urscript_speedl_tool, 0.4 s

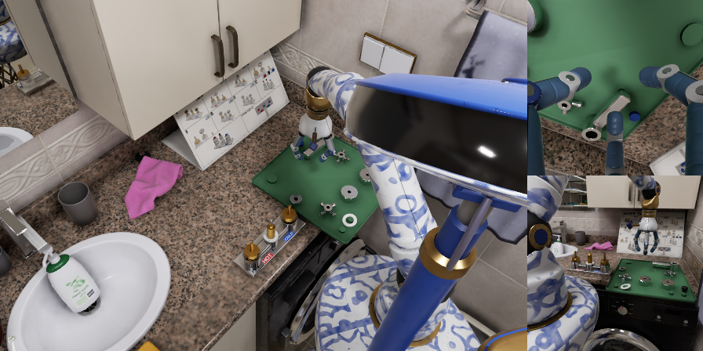R 150 961 879, 1 100 -1, -78 1 62, 52, tips 0 -34 146, 30 17 146, -30 17 147. Base. Camera 1071, 1 77 64, 100 -1 0

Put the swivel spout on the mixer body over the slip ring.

speedl(in_tool([-0.229, 0.055, 0.042, -0.02, 0.01, 0.83]), a=5)
rq_move(162)
set_thumb([0.000, 0.000, 0.000])
set_index([0.000, 0.000, 0.000])
set_middle([0.000, 0.000, 0.000])
set_base([0.000, 0.000, 0.000])
